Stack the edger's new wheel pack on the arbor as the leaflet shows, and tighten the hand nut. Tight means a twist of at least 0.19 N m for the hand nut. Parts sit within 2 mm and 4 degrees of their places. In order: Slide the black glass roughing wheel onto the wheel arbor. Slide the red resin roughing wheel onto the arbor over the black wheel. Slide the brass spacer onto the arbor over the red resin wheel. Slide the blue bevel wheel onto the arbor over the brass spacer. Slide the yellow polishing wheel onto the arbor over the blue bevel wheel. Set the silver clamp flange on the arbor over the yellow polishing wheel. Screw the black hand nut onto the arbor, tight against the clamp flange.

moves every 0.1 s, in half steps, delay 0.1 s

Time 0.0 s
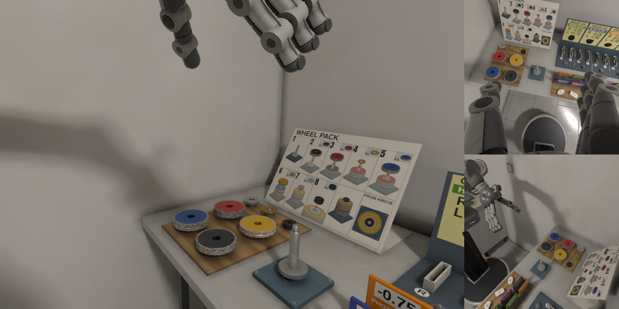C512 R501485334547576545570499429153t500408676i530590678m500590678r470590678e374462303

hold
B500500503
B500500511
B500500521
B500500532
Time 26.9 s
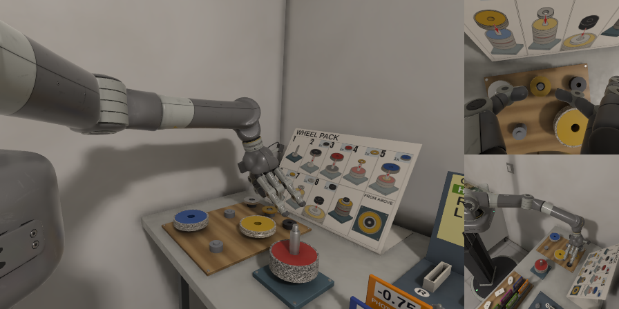C512 R531579449531595508542493409048t500463658i530623658m500534660r470624657e438504375

hold
R500502500
R500512500
R500522500
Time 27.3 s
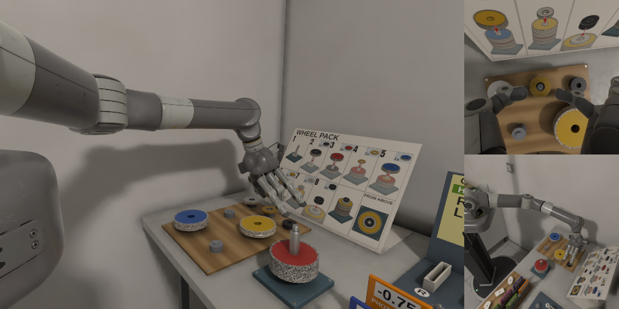C512 R531579449531595508542494409048t500463658i530625656m500534660r470624657e438505375

R500530500
R501532498
R501526498
R500516500
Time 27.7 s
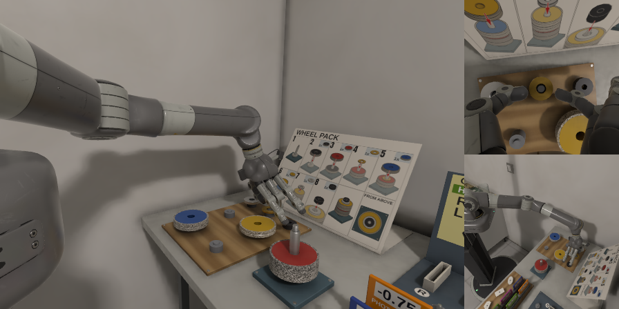C512 R531585448531595508542494409048t500463658i530625656m500534660r470624657e439507375

hold
hold
hold
hold
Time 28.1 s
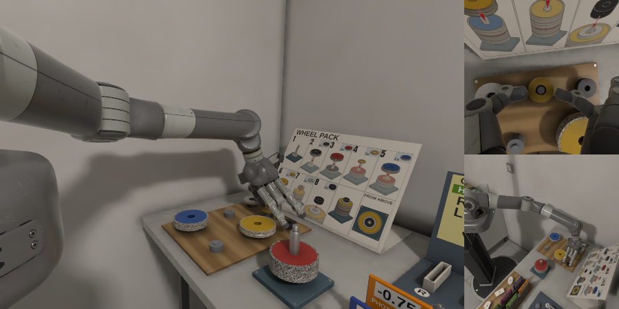C512 R531587448531595509542495409047t500464658i530625656m500534660r470624657e439508374

hold
hold
Rt500502500m500497500
Rt500504500m500495500
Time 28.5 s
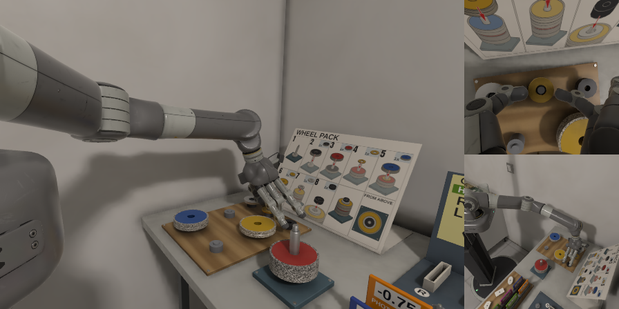C512 R531587448531595509542495409047t500464658i530625656m500534660r470624657e439508374

R500502500
Rm500495500
Rt500506500m500495500
Rt500502500i500499501m500498500
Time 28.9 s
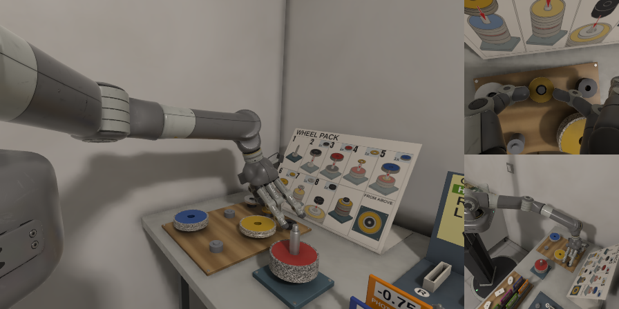C512 R531587448531595509542495409041t500466658i530625656m500530660r470624657e439508374

Rt500504499i500495504m500495498r500498502
Rt500505498i500493506m500492497r500493506
Ri500493506r500492507
R500486496i500492506r500492507e495498502
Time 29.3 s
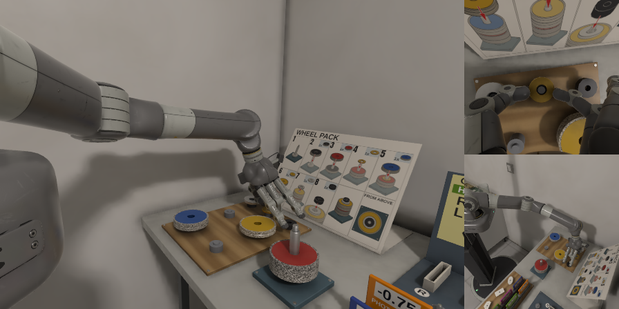C512 R531587449531595509542495409040t500467658i530620661m500530661r470621661e439508374

R500468491i500492506r500492506e487492502
R500446468t500504498i500492506m500494497r500492506e466480504
R501434438500498500500t500503499i500492505m500496498r500496503e445468503
R501434418500494500500i500493504m500495498r500499501e439462502
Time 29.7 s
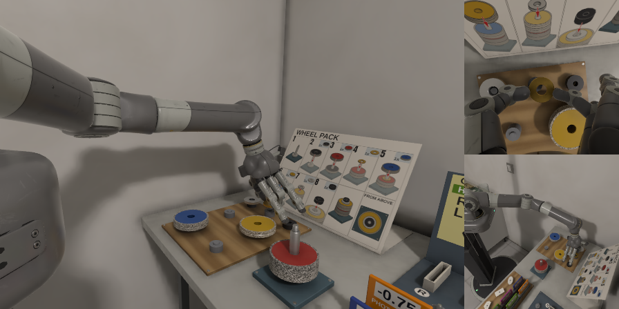C512 R531581445531595509542494410040t500467658i530612667m500530661r470612667e435506375

R501440409497494501500t500504499m500494498r500502499e444466498
R502446403497494501500t500504498i500495503m500493497r500501499
R502450400497492501500t500505498i500494503r500499500
R501454397497492501500i500493504m500492497r500499501e467460497
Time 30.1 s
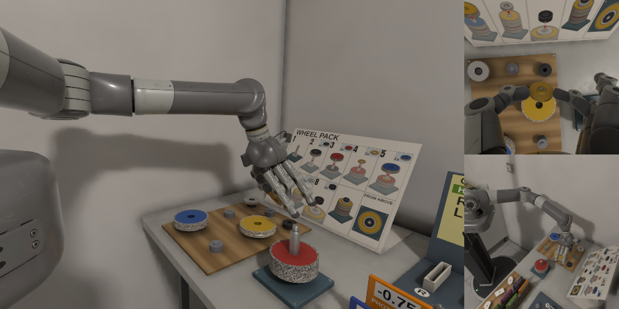C512 R531567426531594511547495412040t500467658i530605671m500530660r470611668e421498374

R501456397497492501500i500493503r500499500
R502462395497492501500
R503466394497492501500i500496502e485456498
R501472393497490501500e493464501
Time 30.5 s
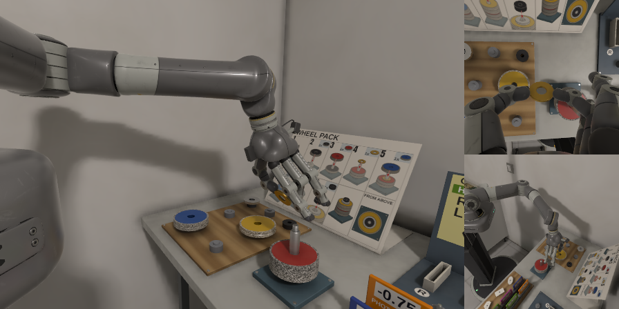C512 R532557400530594514554495416040t500467658i530596675m500530660r470603673e414488373

R501478393497492501500
R502496403497494501500
R502514416497494501500
R502526448499494502500
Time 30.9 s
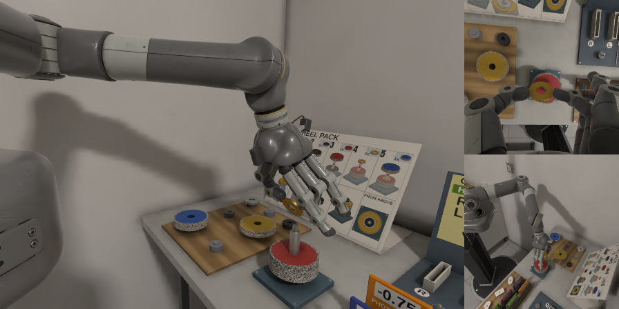C512 R532554380529594515558494419040t500467658i530595676m500530660r470602674e414480373

R501528478
R501518494
R501506498498500499500
hold
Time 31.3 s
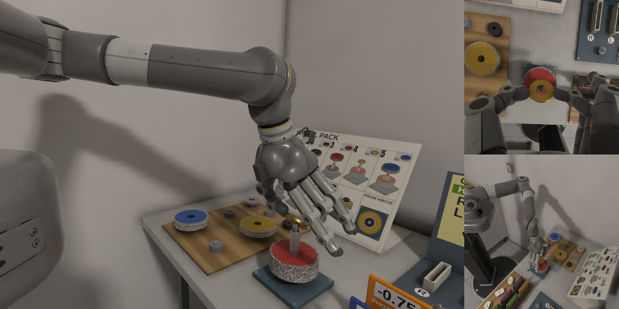C512 R533559373528595515561495421040t500467658i530595676m500530660r470602674e416480374

hold
R497502501506500490500e473526494
R496504500516500477500
R493502496521500471500
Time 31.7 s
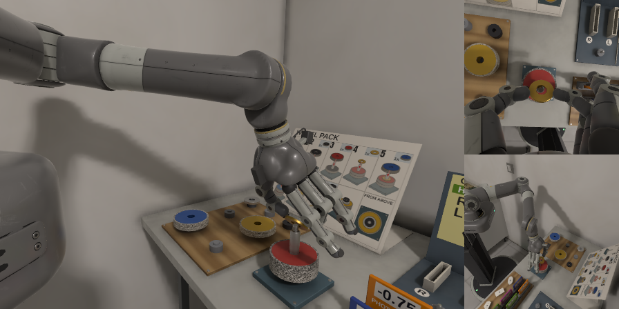C512 R533559373531593517561494421040t500467658i530595676m500530660r470602674e413483373

R495504497524500470500t500504499m500495499r500506496
R498510496521500471500t500504500e438590460
R499508497516500477500t500502501i500530481m500498502r500523483
R498502499510500487500t500503501m500498502
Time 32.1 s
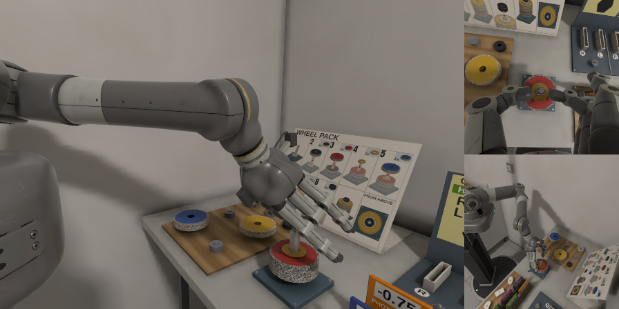C512 R532560373552579532559493420025t500473657i530595676m500521658r470603673e400499366

Rt500504501m500497502
Rt500505500m500496501
Rt500505500m500496501
Rt500504500m500495500
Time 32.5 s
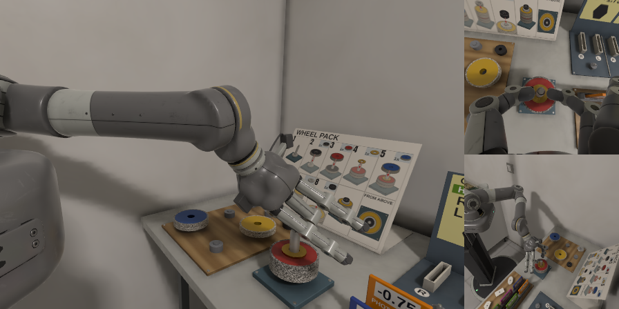C512 R532560373555576534559494420018t500477658i530624658m500518660r470624658e396504364

Rt500504500m500495500
Rt500504500m500495500
Rt500504500m500495500
Rt500504500m500495500
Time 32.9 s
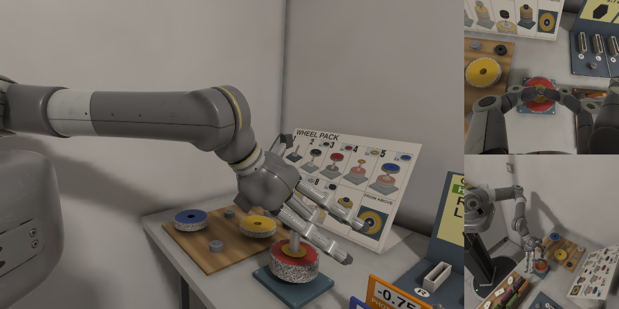C512 R532560373555576534559494420009t500481658i530624657m500513660r470625657e396504364

Rt500505500m500495500
Rt500501499m500503500
R494490506t500491499m500514500
R485476514t500482501m500523500
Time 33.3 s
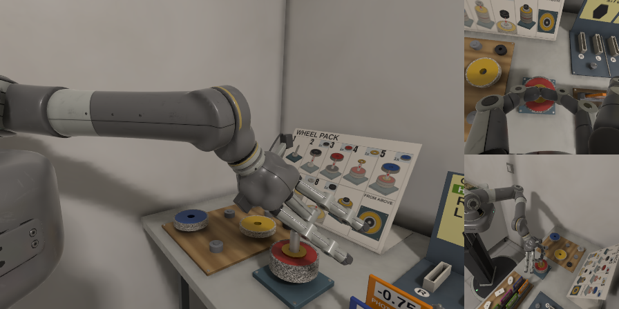C512 R532560373555576534559494420003t500484658i530624657m500510660r470625657e396504364

R463472532499498502500t500478504m500527508
R440476553496494502500t500478513m500528518
R425484568496488502500t500473516m500523514e440468464
R420492572494484506500t500472513m500523508e446476465
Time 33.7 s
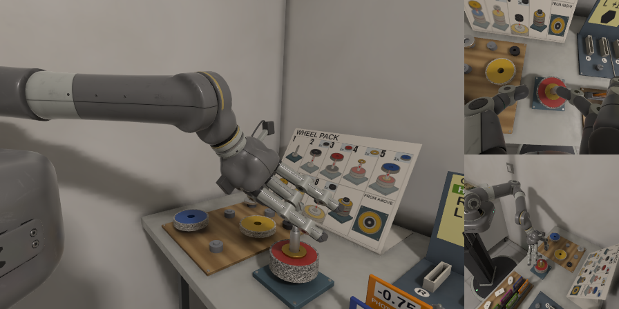C512 R522555382553577535562493422058t500461666i530624657m500543673r470625657e388497360

R420500572493480508500t500477507m500519503e455472470
R419506574493478508500e466470474
R419510574492476509500m500507501e471474479
R420514572491476508500t500498499
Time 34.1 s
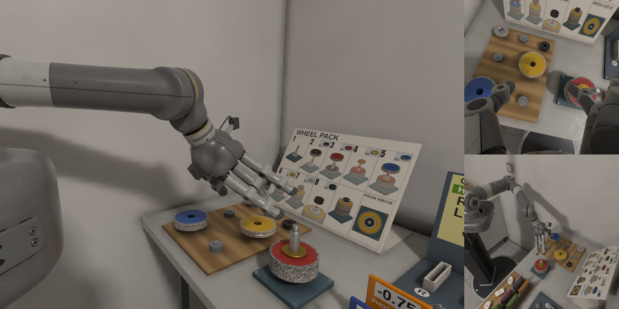C512 R505555396544581538572493431105t500435677i530624657m500563678r470625657e378491353

R422518573492476509500
R423524571492474509500t500498500
R424530569492476509500e494496494
R425538568492478509500
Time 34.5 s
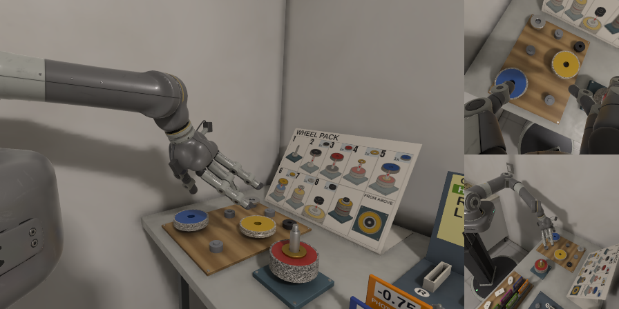C512 R485560414530587540585494448108t500434676i530624657m500565678r470625657e374487350

R435548557493478508500
R451556546494480506500
R471552527496484507500
R490540510497488505500
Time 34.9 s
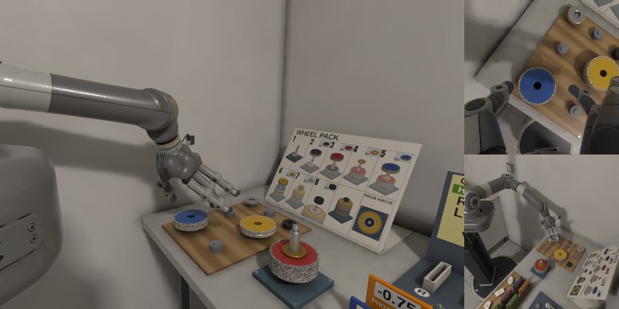C512 R472570425521590539592496461109t500433676i530624657m500565678r470625657e374489350

R500522500
hold
R500500500
hold
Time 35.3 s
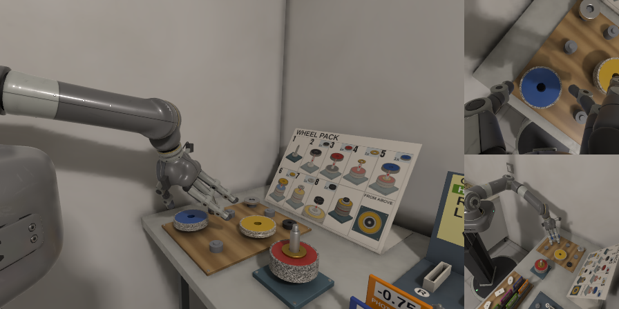C512 R471575426517591538594497466109t500433676i530624657m500565678r470625657e376490351

hold
R501508498e502510501
R501520498e499522497
R501530498
R500532500
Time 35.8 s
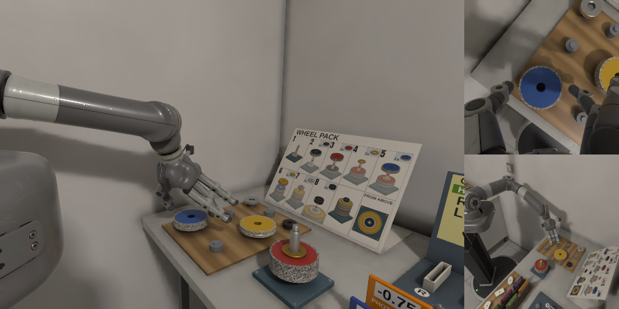C512 R471578426517591538594497466109t500433676i530624657m500565678r470625657e376493351

R501528498
R500518500
R500510500
hold
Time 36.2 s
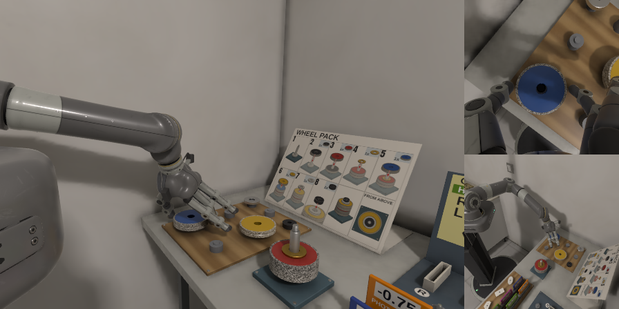C512 R471584426517591538594497466109t500433676i530624657m500565678r470625657e377496351

hold
Rt500502500m500499500
Rt500506500m500496500
hold
Rt500504500m500496500
Rm500496500
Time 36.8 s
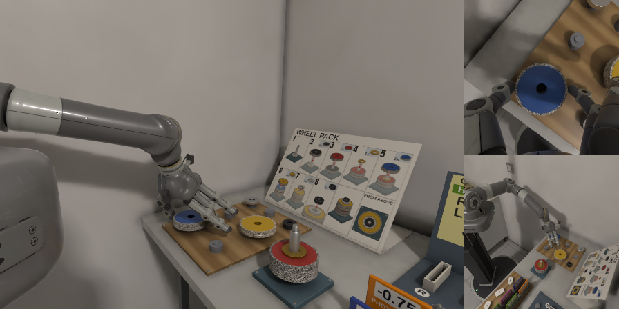C512 R471584426517591538594497466103t500437676i530624657m500562678r470625657e377497351

Rt500501500m500496500
Rt500502500m500495500
Rt500503500m500495500
Rt500504500m500501500
Rt500501500m500498500
Rt500512500i500497502m500480499r500498502
Rt500523499i500494505m500462495r500494505
Rt500530497i500493506m500453490r500490508
R500488500i500492506
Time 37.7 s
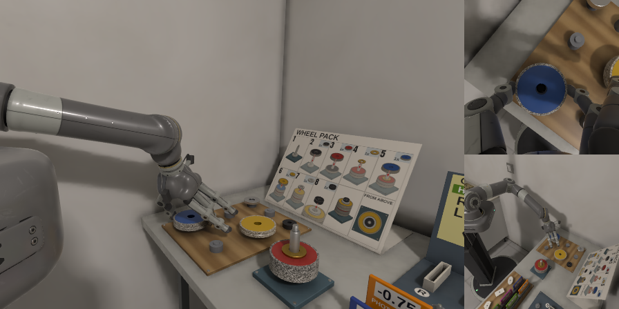C512 R471584426517591538594497466093t500440676i530622659m500556678r470623659e377497351

R501470498t500531496i500492506m500453489r500492506
R515446486i500492506r500492505e500468504
R534426469i500492505r500492505e506458510
R551424455i500492505r500492505
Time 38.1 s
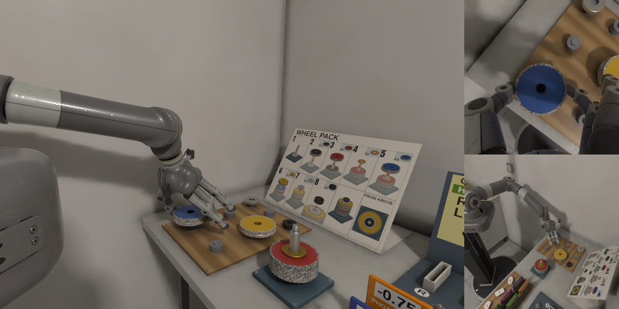C512 R472578425517591538594497466091t500441676i530613667m500555678r470612667e377493352

R563432446500502500500i500492505r500492505
R569440440i500492505r500492505
R571446437500504500500i500492504r500493504e543454529
R573452433i500495502e545460530
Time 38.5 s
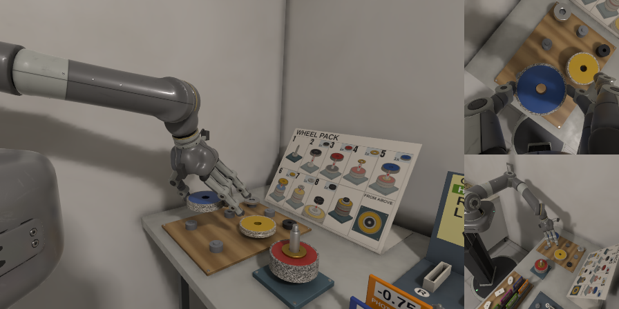C512 R485564414517591538594497465091t500441676i530603673m500555678r470602673e381481356

R574456434500502500500e555462533
R574462434500504500500i500497501
R575468432
R575468432500504500500
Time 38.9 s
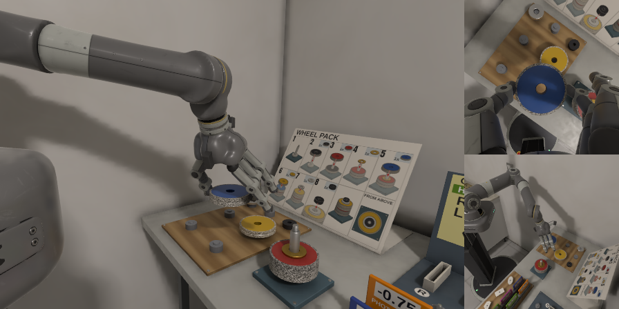C512 R501555399518591538593497463091t500441676i530598675m500555678r470598675e393473363

R577474429
R579482430500504500500e590474528
R579488430e591482526
R569502436498504499500
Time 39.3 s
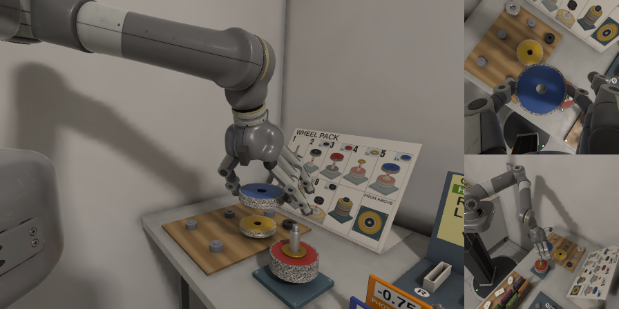C512 R517550386518591538592498461091t500441676i530596676m500555678r470598675e411464370

R558518446
R538528466
R516528484500502500500
R502516497
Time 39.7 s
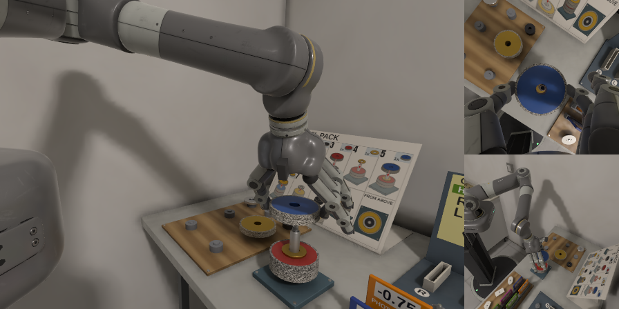C512 R531552373519591537591497459091t500441676i530595676m500555678r470598675e428464375

R498504499
hold
hold
R500502500
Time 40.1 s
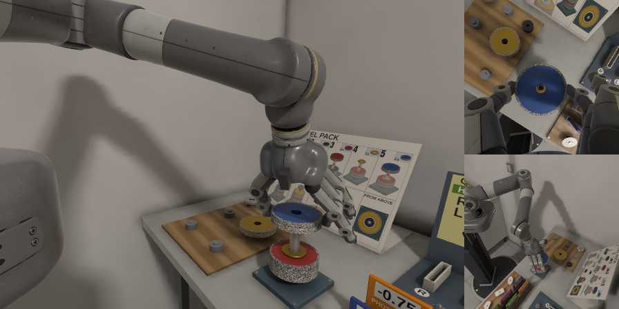C512 R532556372519591537591498459091t500441676i530595676m500555678r470598675e428466375

R500508500
R500516500
R499518497
R499520497e501520503
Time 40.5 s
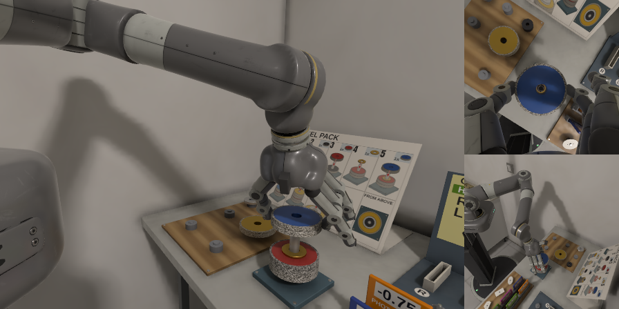C512 R533558372519591537591498459091t500441676i530595676m500555678r470598675e429468375

R499522497e501522503
R498530499e505526503
R500534500
R500530500
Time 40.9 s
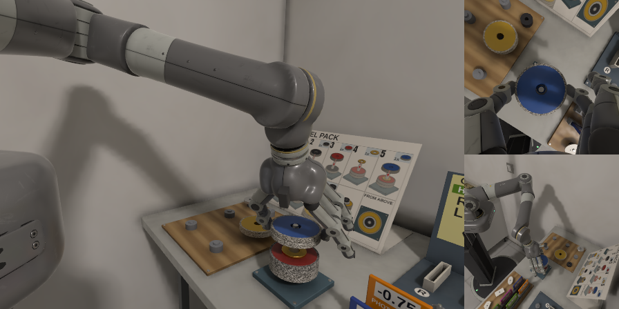C512 R532563372519591537591498459091t500441676i530595676m500555678r470598675e429473376

R498522499
R498512499
R500508500
R500504500
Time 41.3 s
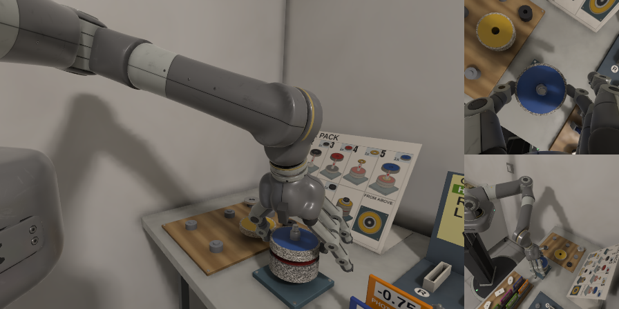C512 R532570372519591537591498459091t500441676i530595676m500555678r470598675e430477377

R500504500
hold
hold
hold
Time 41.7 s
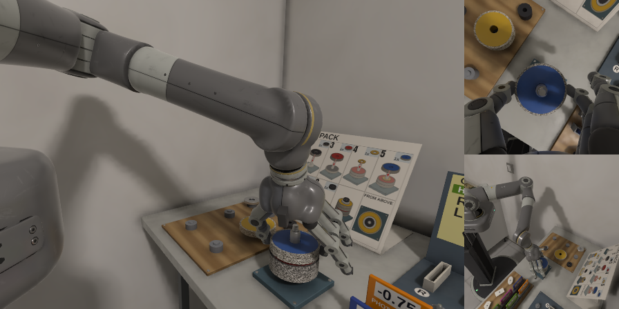C512 R532571372519591537591497459091t500441676i530595676m500555678r470598675e430478377

R500498500t500516499m500476497
R500494500t500499500m500499500
R499482502t500498500m500501500
R497466510t500498500m500502500
R488454533t500498500m500501500
R481454558500502500500i500504498m500503500r500503498e448482491
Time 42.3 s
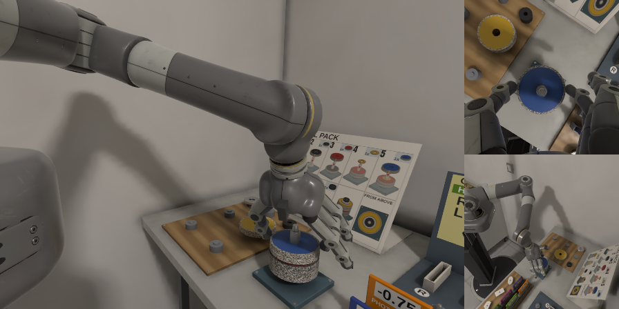C512 R532567373520591537591497459096t500439676i530595676m500558678r470598675e429475376

R474470582500504500500t500497500i500515492m500507500r500514491e440500489
R470490593500504500500i500517491r500516490e444516489
R471504596500504500500t500497500i500516490m500505500r500518488e450528490
R472516597500506500500t500497500i500515489r500513490
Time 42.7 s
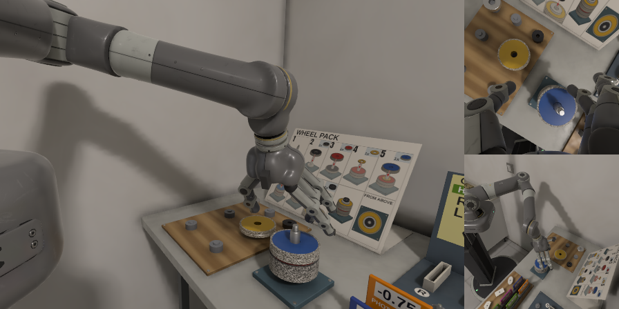C512 R528561387520591537590498457102t500437676i530604672m500562678r470605671e418474374

R472528594i500512490r500510492
R473536588503504499500i500509493r500507495
R478544571503504499500i500505496
R483548550501504498500e487550495
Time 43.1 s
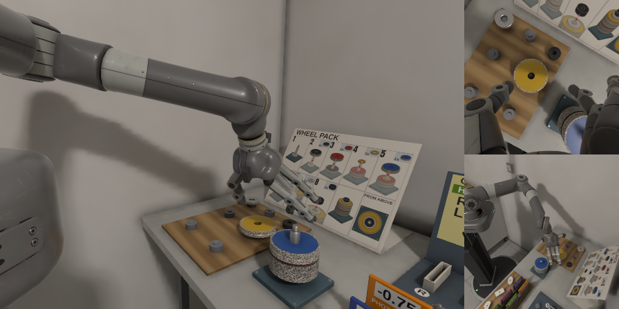C512 R520566411521591536588498453108t500433676i530622659m500565678r470623658e410481372

R490542526
R498530508503502499500t500499500r500501498
R501516498
Rr500503497
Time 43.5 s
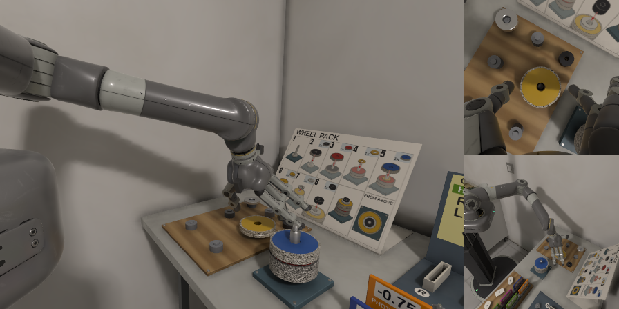C512 R518575418523591536587497451108t500433676i530625657m500565678r470623659e409489372

hold
hold
R500512500
R500524500r500504496
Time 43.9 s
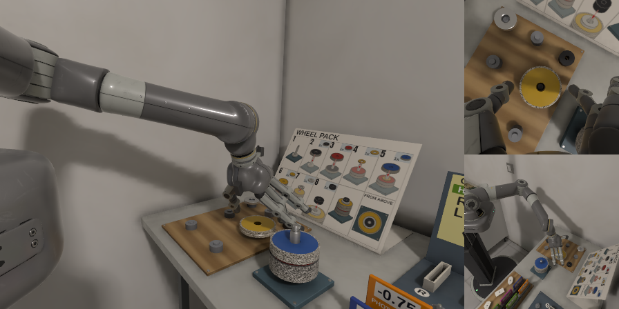C512 R518576418523590536587498451109t500433676i530625657m500565678r470621660e409489371

R501532503r500504496
R500532500r500503497
R500524500
R500514500r500503497
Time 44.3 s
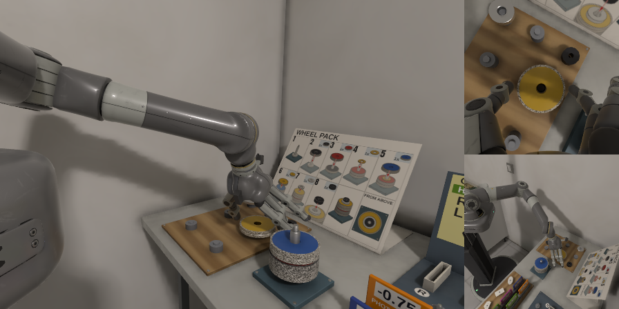C512 R518582418523591536587498451109t500433676i530625657m500565678r470622660e410493371

R501508498e495512497
hold
Rr500503497
hold
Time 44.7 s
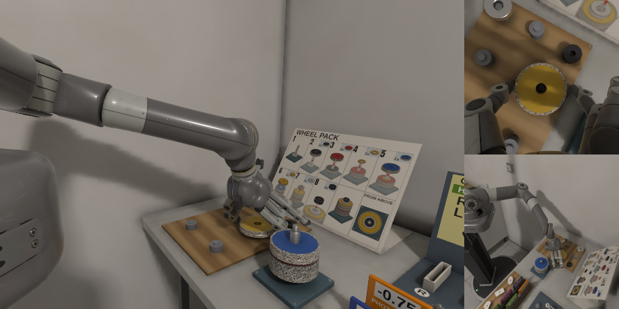C512 R518585418523590536587498451109t500433676i530625657m500565678r470621660e410495371

Rt500504500m500497500r500504496
Rt500505500m500496500
Rm500496500
Rm500496500
Rm500496500
Rt500502500m500496500
